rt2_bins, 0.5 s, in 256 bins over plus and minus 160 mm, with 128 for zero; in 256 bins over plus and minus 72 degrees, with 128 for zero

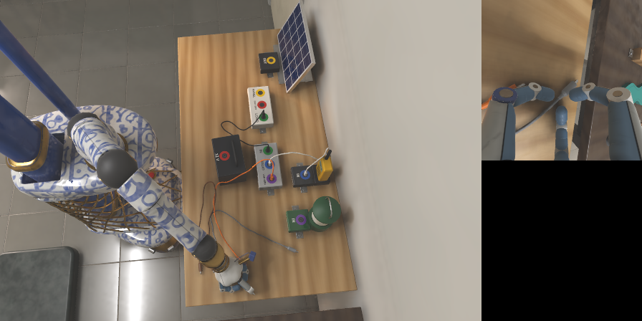R 511 -503 812, 41 -41 -81, -33 -90 29, 25, tips 0 -20 132, 18 10 132, -18 10 132. Base. Camera 519 -564 2034, 2 38 -93, 100 -10 -2

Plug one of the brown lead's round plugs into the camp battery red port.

0 114 142 155 128 128 128 210 128 128 128 128 128 128 128 128 128 128 128 128
